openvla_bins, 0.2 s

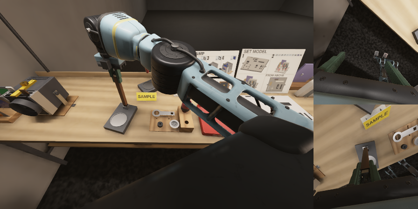R -193 -121 512, 1 67 74, 96 20 -20, 19. L -552 109 174, 0 66 75, 92 -29 25, 110. Base. Head -22 48. Camera 1345, 0 -66 -75

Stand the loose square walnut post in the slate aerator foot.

128 132 133 128 128 128 1 128 128 128 128 128 128 255 128 128 128 128 128
